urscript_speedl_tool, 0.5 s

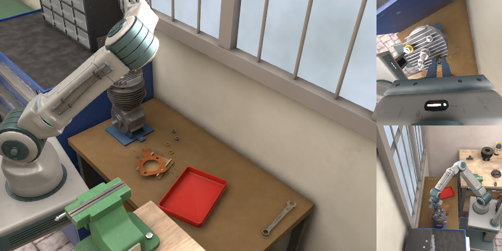R -164 660 1170, -1 100 1, 92 1 40, 12. Base. Camera 943, 1 61 79, 100 -2 0

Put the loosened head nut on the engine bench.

speedl(in_tool([-0.002, 0.000, -0.001, -0.01, 0.01, -1.96]), a=5)
rq_move(255)
set_base([0.000, 0.000, 0.000])
